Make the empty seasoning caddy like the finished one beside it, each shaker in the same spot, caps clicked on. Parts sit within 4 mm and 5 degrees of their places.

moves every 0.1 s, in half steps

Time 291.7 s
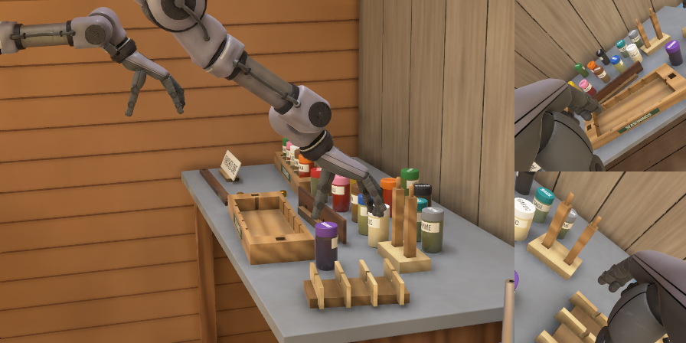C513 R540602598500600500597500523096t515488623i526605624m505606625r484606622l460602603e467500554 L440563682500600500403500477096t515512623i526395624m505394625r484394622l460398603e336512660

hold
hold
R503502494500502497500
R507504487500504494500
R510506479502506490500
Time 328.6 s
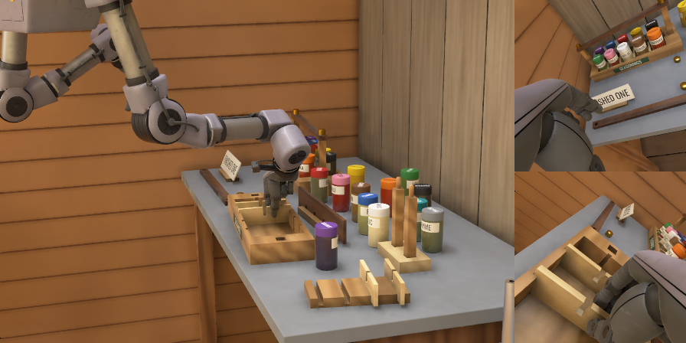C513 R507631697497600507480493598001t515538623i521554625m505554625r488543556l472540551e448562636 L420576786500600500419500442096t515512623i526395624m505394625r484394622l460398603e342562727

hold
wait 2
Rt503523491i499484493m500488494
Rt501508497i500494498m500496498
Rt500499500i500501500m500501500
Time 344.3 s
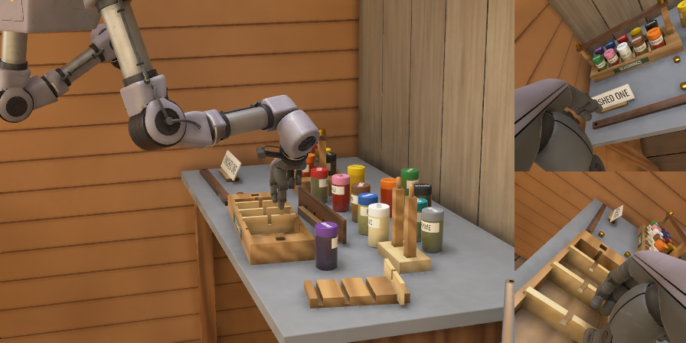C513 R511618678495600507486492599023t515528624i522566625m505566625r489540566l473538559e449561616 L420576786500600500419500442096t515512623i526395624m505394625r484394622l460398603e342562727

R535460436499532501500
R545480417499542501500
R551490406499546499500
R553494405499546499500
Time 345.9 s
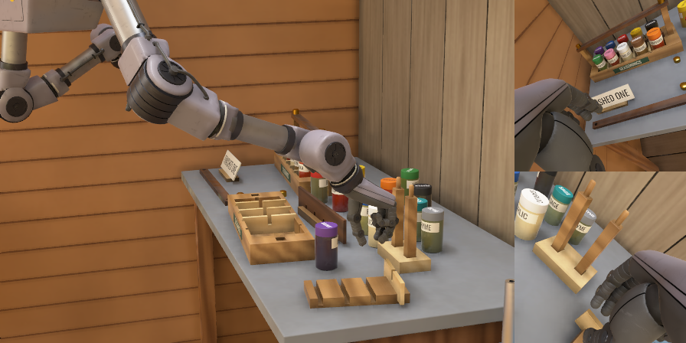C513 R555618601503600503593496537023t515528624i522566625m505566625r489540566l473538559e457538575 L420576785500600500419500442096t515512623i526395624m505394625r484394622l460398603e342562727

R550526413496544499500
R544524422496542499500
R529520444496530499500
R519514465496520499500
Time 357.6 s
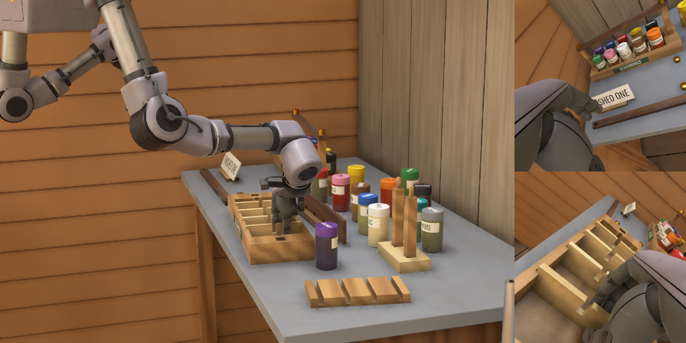C513 R512632665499600509479491597023t515528624i522566625m505566625r489540565l473538558e451559608 L420576785500600500419500442096t515512623i526395624m505394625r484394622l460398603e342562727

R500446500
R499434499r500500501l500500501
R500446500
R500468500501500501500
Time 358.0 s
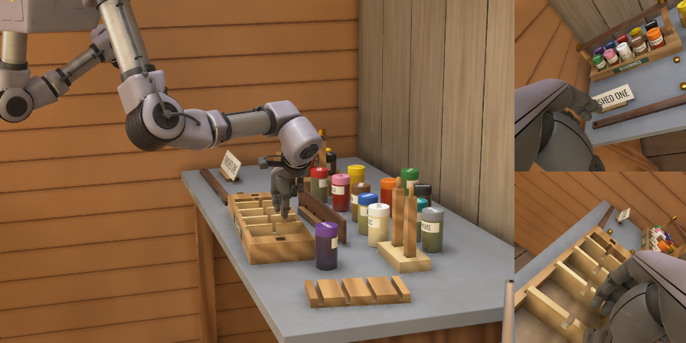C513 R512619665499600509479491597023t515528624i522566625m505566625r489540566l473538560e450557602 L420576785500600500419500442096t515512623i526395624m505394625r484394622l460398603e342562727

hold
R500498500
hold
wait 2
B500501502
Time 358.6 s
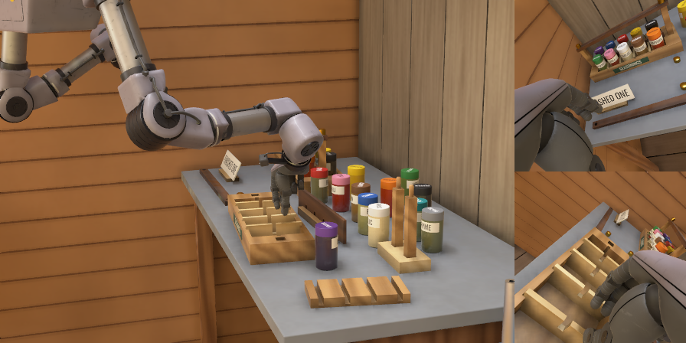C513 R512619665498600509479491597023t515528624i522566625m505566625r489540566l473538560e451557601 L420576785500600500419500442096t515512623i526395624m505394625r484394622l460398603e342562727

B503507513
B507516529
B510523543
B510525546
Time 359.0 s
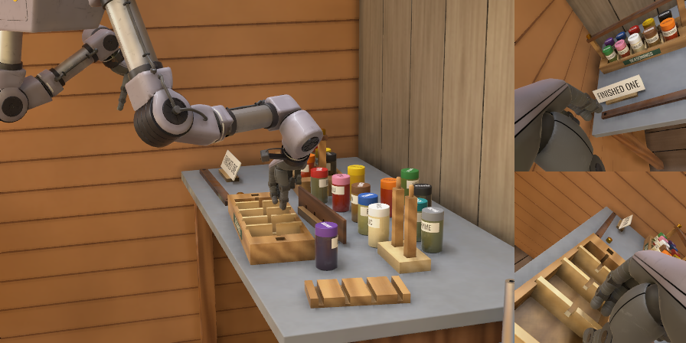C513 R511619680498600509472490596023t515528624i522566625m505566625r489540566l473538560e454557612 L410576793500600500423500436096t515512623i526395624m505394625r484394622l460398603e337562730

B508520536
B504509517
hold
hold
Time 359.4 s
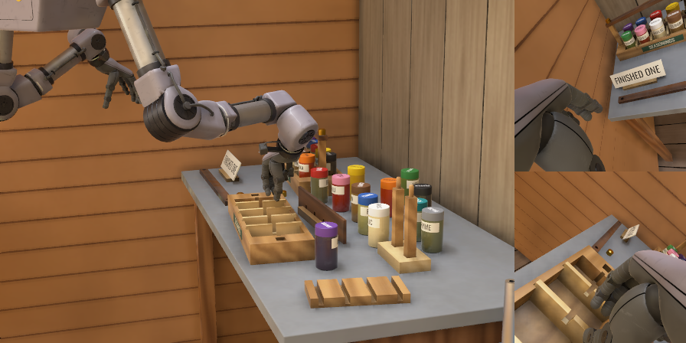C513 R508619694497600509466491593023t515528624i522566625m505566625r489540566l473538560e457557622 L400576801500600500428500431096t515512623i526395624m505394625r484394622l460398603e331562732

hold
hold
hold
hold
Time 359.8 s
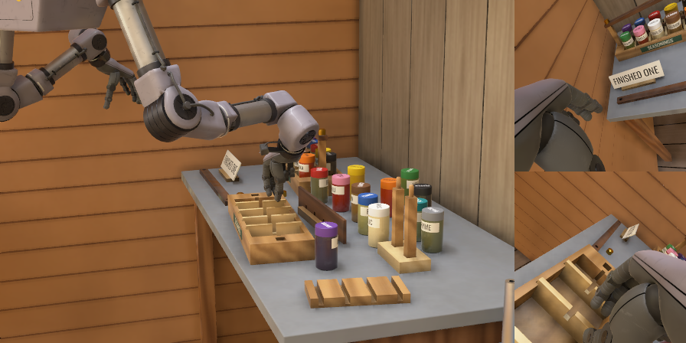C513 R508619693497600509466491594023t515528624i522566625m505566625r489540566l473538560e457557622 L401576800500600500428500431096t515512623i526395624m505394625r484394622l460398603e331562732

R513500502500522500500
R527500505499542501500
R534502506500554503500
R537502509501560501500
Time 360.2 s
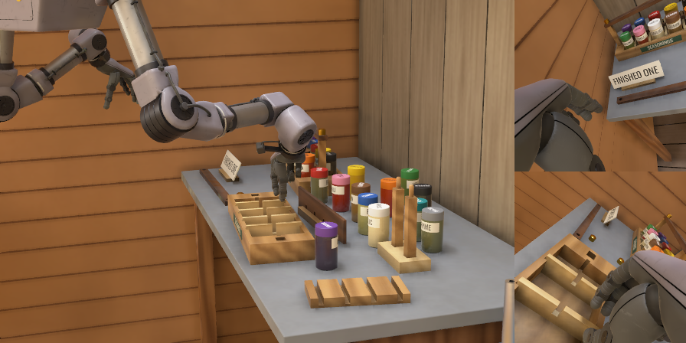C513 R513619694498600509490491599023t515528624i522566625m505566625r489540566l473538560e455557620 L401576800500600500428500431096t515512623i526395624m505394625r484394622l460398603e331562732

R537502509500562500500
R538502508499562501500
R538502508500562500500
R539502509500564500500
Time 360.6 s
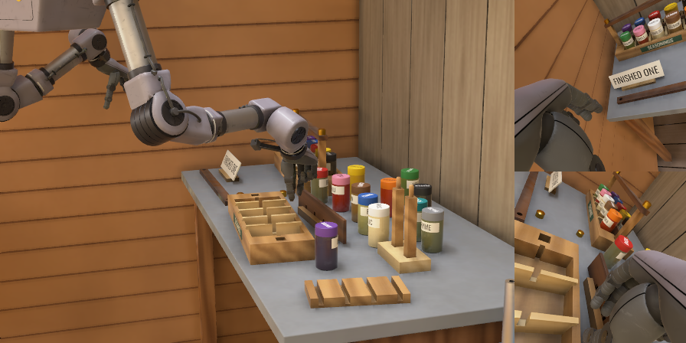C513 R521619696500600509534491594023t515528624i522566625m505566625r489540566l473538560e449559623 L401576800500600500428500431096t515512623i526395624m505394625r484394622l460398603e331562732

R537502509500562500500
R537500509497562500500
R538500508497562500500
R537502509500560500500
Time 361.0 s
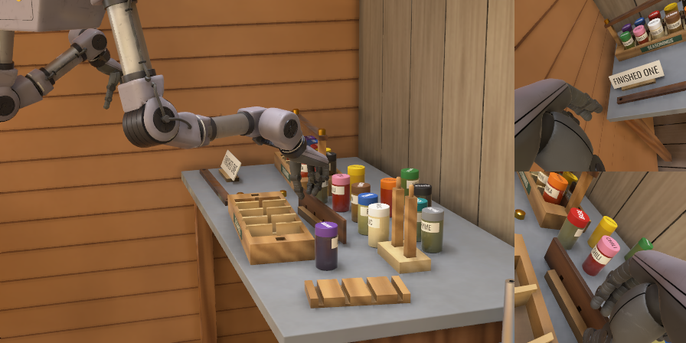C513 R528619697502600508568493573023t515528624i522566625m505566625r489540566l473538560e444562632 L401576800500600500428500431096t515512623i526395624m505394625r484394622l460398603e331562732

R537502509500558500500
R535502508497556500500
R527500508497544500500
R515500505499528499500
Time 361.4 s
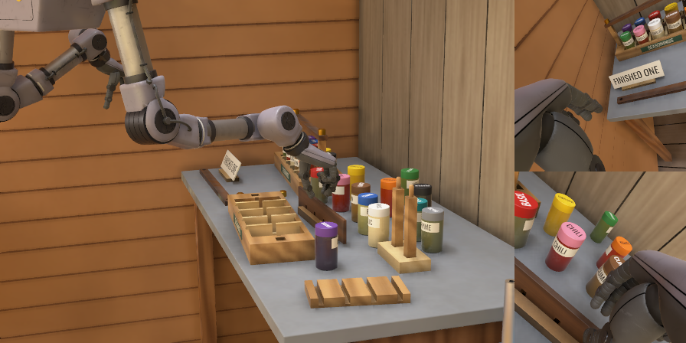C513 R536620699504600506593494537023t515528624i522566625m505566625r489540566l473538560e444563643 L401576800500600500428500431096t515512623i526395624m505394625r484394622l460398603e331562732

R508500500499514499500
hold
hold
hold
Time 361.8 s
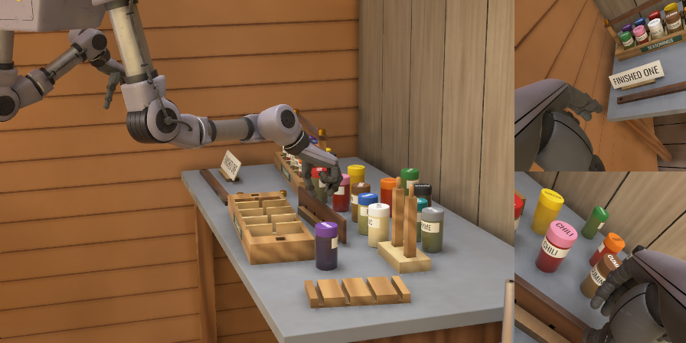C513 R537620699505600506595493532023t515528624i522566625m505566625r489540566l473538560e444564644 L401576800500600500428500431096t515512623i526395624m505394625r484394622l460398603e331562732

hold
hold
hold
R499502499
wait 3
